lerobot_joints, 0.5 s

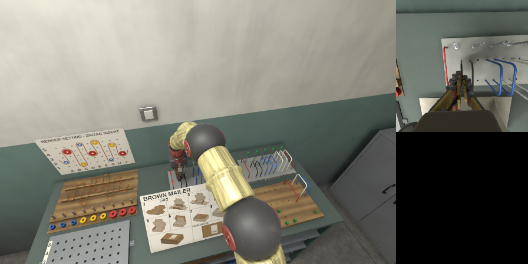R joints -9 42 29 68 0 42 9, 707 108 970, 0 0 -100, -1 -100 0, 3. Torso joints 399. Base. Camera 61 172 1897, 72 -19 -67, -25 -97 0
{"j1.pos": -8.9, "j2.pos": 41.9, "j3.pos": 28.7, "j4.pos": 67.7, "j5.pos": 0.3, "j6.pos": 41.7, "j7.pos": 9.0, "grip.pos": 2, "t1.pos": 398.8, "forward.pos": 0.0, "left.pos": 0.0, "turn_left.pos": 0.0}

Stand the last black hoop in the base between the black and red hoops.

{"j1.pos": -8.9, "j2.pos": 43.7, "j3.pos": 29.1, "j4.pos": 66.8, "j5.pos": 0.3, "j6.pos": 40.4, "j7.pos": 9.0, "grip.pos": 0, "t1.pos": 398.5, "forward.pos": 0.0, "left.pos": -0.1, "turn_left.pos": 0.0}
